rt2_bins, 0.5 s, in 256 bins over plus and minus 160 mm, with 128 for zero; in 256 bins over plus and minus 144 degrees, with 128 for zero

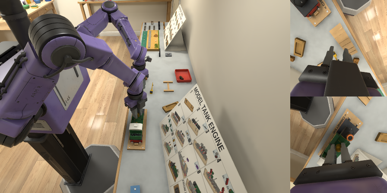R 382 24 98, -1 0 -100, 68 73 0, 19. L 378 241 97, 0 0 -100, -72 70 0, 33. Base. Camera 479 -485 701, -8 72 -69, 100 7 -3

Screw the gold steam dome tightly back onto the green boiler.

0 128 128 128 128 128 126 254 128 128 128 128 128 128 167 128 128 128
